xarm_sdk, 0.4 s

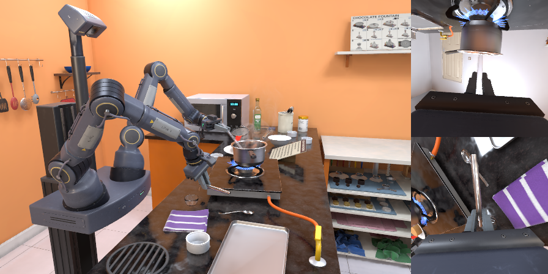R 477 34 974, 16 39 -91, -35 -84 -42, 12. L 465 415 1111, 92 -36 -18, 36 93 1, 11. Base. Camera 814 -1003 1430, -30 92 -24, 95 30 -1
right.set_servo_cartesian([476.8, 33.7, 974.1, -155.1, -0.1, -22.8])
right.set_gripper_position(93)
left.set_servo_cartesian([465.5, 415.3, 1110.7, 177.6, 79.5, 156.3])
left.set_gripper_position(86)
base.move(0.0, 0.0, 0.0)

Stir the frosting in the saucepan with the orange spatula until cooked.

right.set_servo_cartesian([477.1, 34.3, 974.1, -155.0, -0.1, -22.8])
right.set_gripper_position(0)
left.set_servo_cartesian([464.6, 416.5, 1106.0, 179.1, 77.4, 157.8])
left.set_gripper_position(279)
base.move(-0.2, 0.1, 0.0)
